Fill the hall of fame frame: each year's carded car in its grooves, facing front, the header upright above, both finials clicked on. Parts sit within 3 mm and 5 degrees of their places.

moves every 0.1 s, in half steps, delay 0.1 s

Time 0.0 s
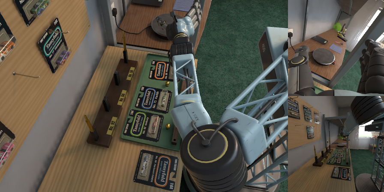C555 R535652467505507600594465498152t500408676i530590678m500590678r470590678e532613287

hold
R491500488498498501500
R475500469494496502500
R462502450488494511500
R453506438480494526500
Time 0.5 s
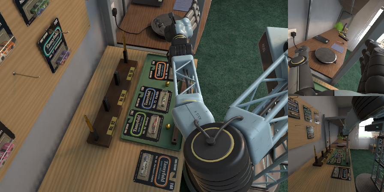C555 R532652463503510599594466500152t500408676i530590678m500590678r470590678e533608286

R450510436474494542500
R456510441471496555500
R459512445469500562500
R459514447465504565500
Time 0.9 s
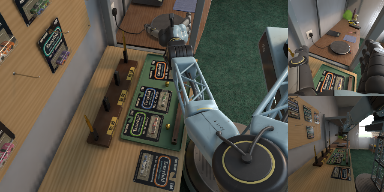C555 R522655450493528596600500507152t500408676i530590678m500590678r470590678e542601275

R461516452461506564500
R464516456460510562500
R466514455458514561500
R466516457457518559500
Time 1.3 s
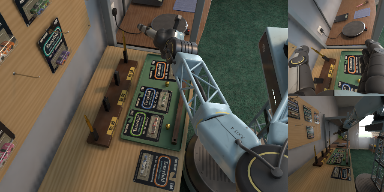C555 R512659437480550584585551490152t500408676i530590678m500590678r470590678e549594270

R467516461455520557500
R470516462454522553500
R472516462453526551500
R472518462450528548500e475388548
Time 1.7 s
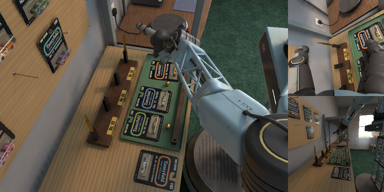C555 R506662430470563572559571462152t500408676i530590678m500590678r470590678e547578273

R472518462449530544500
R472516464450530540500
R473518466452530537500
R473518466451532533500
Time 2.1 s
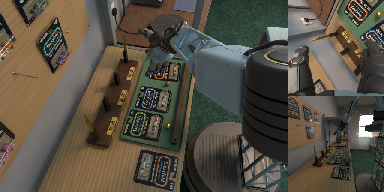C555 R500666421462575555523565427152t500408676i530590678m500590678r470590678e542555285

R472518462448534530500
R471518460445536529500
R471520458443540527500
R467522453442540523500
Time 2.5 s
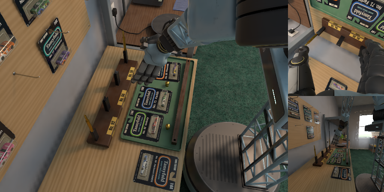C555 R493670412456582536488534407152t500408676i530590678m500590678r470590678e537533305

R467522451443538519500e486426630
R470518454448534514500e488444615
R472516458457528509500e492458595
R478512464468520504500e496474571
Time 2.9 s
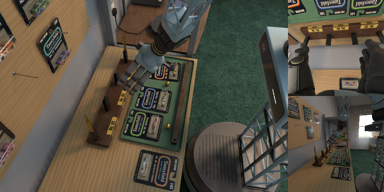C555 R486674402451586517459494409152t500408676i530590678m500590678r470590678e535518329

R487510474478512502500
R495506487488504501500
hold
R500500500
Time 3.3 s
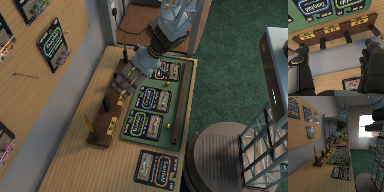C555 R483676397451586509452482414152t500408676i530590678m500590678r470590678e534514339

R500500500
Ri500501500r500501500
Ri500508497r500508497
Ri500517491r500517491
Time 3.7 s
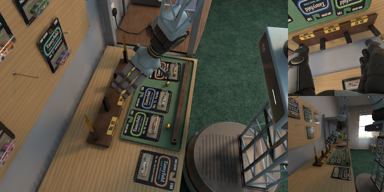C555 R483676397451587509452482414152t500408676i530591678m500590678r470591678e534514339

Ri500528483r500528483
Ri500523485r500523485
Ri500517487r500517487
Ri500509493r500509493
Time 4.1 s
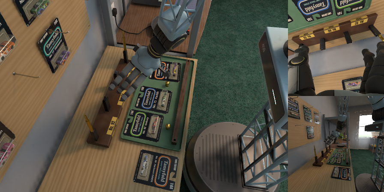C555 R483676397451587509452482414152t500407676i530618663m500590678r470618663e534514339

hold
hold
B498500500
B490500500
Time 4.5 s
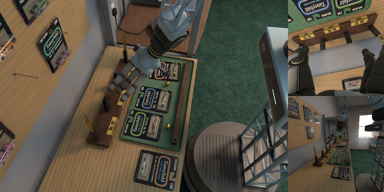C555 R483676397451587509452482414152t500407676i530625657m500590678r470625657e534514339

B477500500
B463500500
B451500500
B443500500
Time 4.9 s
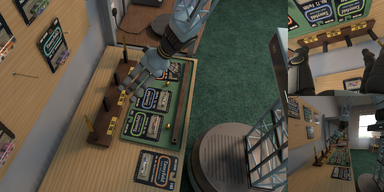C555 R494676395451587509452482414152t500407676i530625657m500590678r470625657e542514338

B439500500
B440500500
B444500500
B452500500
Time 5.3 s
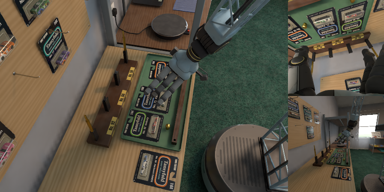C555 R520676391451587509452482414152t500407676i530625657m500590678r470625657e567514334

B463500500
B477500501
hold
hold
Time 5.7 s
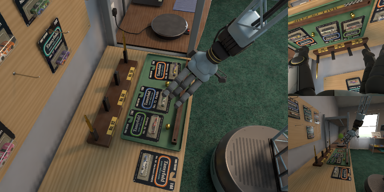C555 R533676389450586509452481414152t500407676i530625657m500590678r470625657e583514331

hold
hold
hold
hold
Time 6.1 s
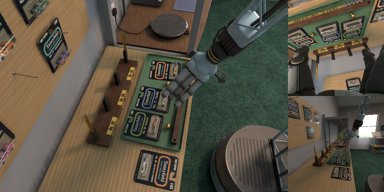C555 R533676389451587509452482414152t500407676i530625657m500590678r470625657e583514331

R490504494494510501500t500501500
R482508486488522503500t500504500m500496500
R472516478480534503500t500507500m500493500
R464522474474542503500t500509500m500490500
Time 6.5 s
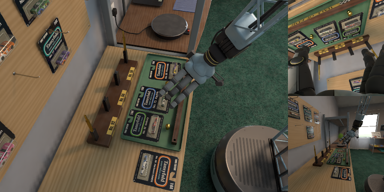C555 R530677387451586509444476421152t500410676i530625657m500588678r470625657e583514332

R460526471471552499500t500510500m500490500
R459528469468558496500t500510499m500490499
R459530469467562492500t500508499m500490499
R460530473466562488500t500507500m500489500
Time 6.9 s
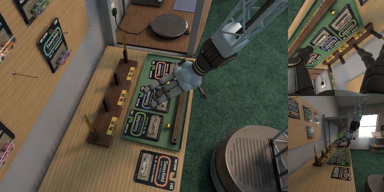C555 R522683380455589509418463456129t500422676i530625657m500574678r470625657e580514340

R461530477468562488500t500506500m500495500
R463530478470562487500t500507500m500495500
R467532477473562484500t500507500m500497500
R470532479475562484500t500504501i500498501m500486501r500499501
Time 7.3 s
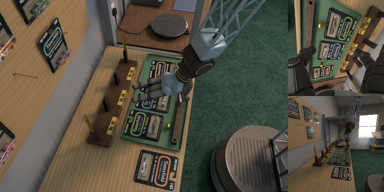C555 R514690375468595507406468507113t500430676i530625657m500566678r470625657e576516358

R470530481477564483500t500497500i500499500m500499500r500500499
R473530482481564482500t500499500i500501499m500501500
R473530484483564482500t500502499m500503499
R475532484487566483500t500504499m500502499r500503497
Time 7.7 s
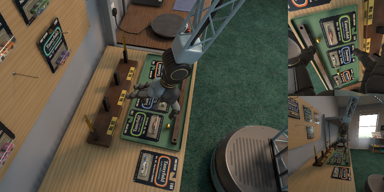C555 R508697371484599503417484554109t500430677i530625657m500562678r470621660e570524367

R478530487489566482500m500501500r500503497
R480530487493566479500r500503497e470550487
R481528490494566479500e471552483
R483528492496566478500r500503497
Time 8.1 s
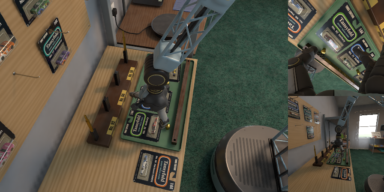C555 R504704368500600500453499588107t500434676i530625656m500564678r470619662e564534365

R487528491500564477500r500503497
R488526493505562478500r500503497
R492524494505556480500r500503497
R495522497506548482500
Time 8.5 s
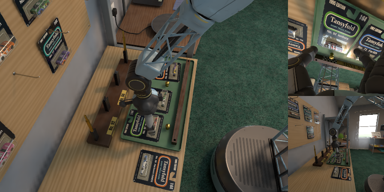C555 R501709366516599497499503600107t500434676i530625656m500564678r470617664e558546358

R500518500505536486500r500505496
R500512500504524491500
R500506500
R502502500500504500500r500505496
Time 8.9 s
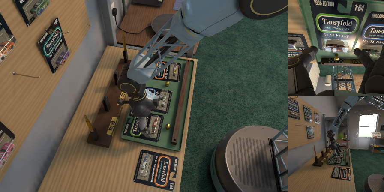C555 R501712366524597496524499597107t500434676i530625656m500564678r470620662e555554354

R500500500500500500500r500505496
hold
hold
hold
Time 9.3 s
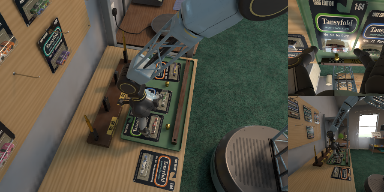C555 R501713366524597496524498597107t500434676i530625656m500564678r470624657e555555354

R506512500
R510524499
R512530497
R508526498
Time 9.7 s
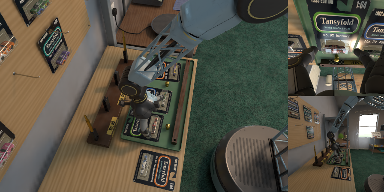C555 R502716366524597496524498597107t500434676i530625656m500564678r470625657e554557354

R506518499500498500500
R504510501
hold
R500500500
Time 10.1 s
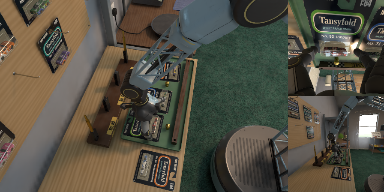C555 R504720366524597496523498597107t500434676i530625656m500564678r470625657e553559354

hold
hold
Rt500508500i500501499m500490500r500502498
hold
Rm500490500r500501499
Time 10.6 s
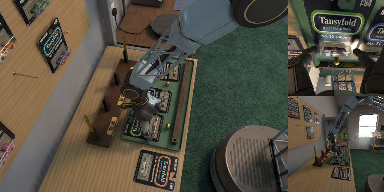C555 R503719365524597496523498597099t500437676i530625656m500559678r470626656e553559354

Rm500490500
Rm500491500
Rt500503500m500490499
Rt500506500m500490499
Rt500508500m500490499
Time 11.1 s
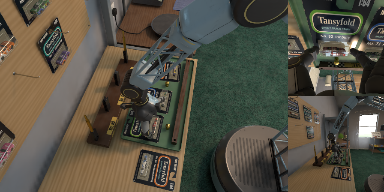C555 R503719365524597496523499597088t500440676i530626656m500551678r470626655e553559354

Rt500509500
Rt500510500
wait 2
R498474500502500510500
R494448500505500521500
R485432498508500531500
